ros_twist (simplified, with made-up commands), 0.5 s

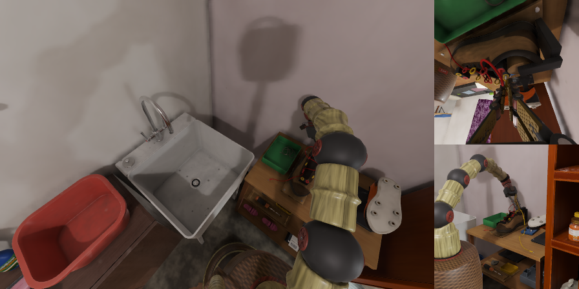R 703 72 158, -26 -67 -70, 93 -36 0, 5. Base. Head 39 54. Camera 37 239 841, 46 37 -81, 62 -78 0

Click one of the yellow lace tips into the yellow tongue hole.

twist: {linear: {x: 0.006, y: 0.023, z: 0.010}, angular: {x: 0.00, y: 0.00, z: 0.00}}
gripper: {position: 0.000}
cmd_vel: {linear: {x: 0.000, y: 0.000}, angular: {z: 0.000}}
head: {pan: 0.00, tilt: 0.00}
